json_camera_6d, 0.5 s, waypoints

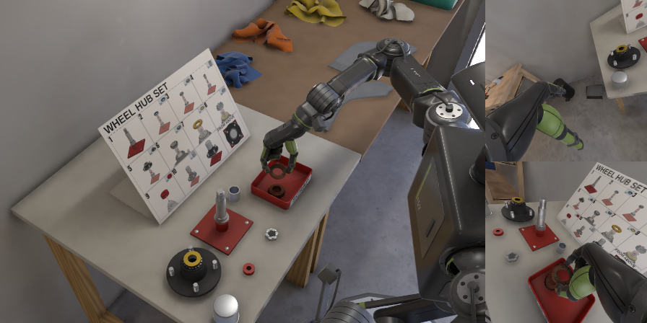R 93 20 1230, -1 87 48, -100 -2 2, 26, tips 15 18 125, 16 74 125, 7 44 68, -10 41 61, -21 40 55. L 28 331 741, 0 69 72, 99 11 -10, 96, tips 15 12 123, 21 -106 124, 4 -106 125, -13 -107 122, -28 -104 102. Base. Camera 989, 0 -69 -72
{"right": {"position": [0.093, 0.020, 1.230], "rotation": [-0.022, 0.484, -0.875, -1.000, -0.017, 0.016], "gripper": 0.026, "thumb": [0.015, 0.018, 0.125], "index": [0.016, 0.074, 0.125], "middle": [0.007, 0.044, 0.068], "ring": [-0.010, 0.041, 0.061], "little": [-0.021, 0.040, 0.055]}, "left": {"position": [0.028, 0.331, 0.741], "rotation": [0.151, -0.715, 0.682, 0.988, 0.109, -0.105], "gripper": 0.096, "thumb": [0.015, 0.012, 0.123], "index": [0.021, -0.106, 0.124], "middle": [0.004, -0.106, 0.125], "ring": [-0.013, -0.107, 0.122], "little": [-0.028, -0.104, 0.102]}, "base": [0.000, 0.000, 0.000]}

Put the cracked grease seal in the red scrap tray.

{"right": {"position": [0.128, 0.016, 1.270], "rotation": [0.073, 0.476, -0.877, -0.997, 0.055, -0.053], "gripper": 0.010, "thumb": [0.015, 0.023, 0.124], "index": [0.016, 0.071, 0.125], "middle": [0.007, 0.044, 0.068], "ring": [-0.010, 0.041, 0.061], "little": [-0.021, 0.040, 0.056]}, "left": {"position": [0.029, 0.331, 0.741], "rotation": [0.151, -0.715, 0.682, 0.989, 0.109, -0.105], "gripper": 0.096, "thumb": [0.015, 0.012, 0.123], "index": [0.021, -0.106, 0.124], "middle": [0.004, -0.106, 0.125], "ring": [-0.013, -0.107, 0.122], "little": [-0.028, -0.104, 0.102]}, "base": [0.000, 0.000, 0.000]}
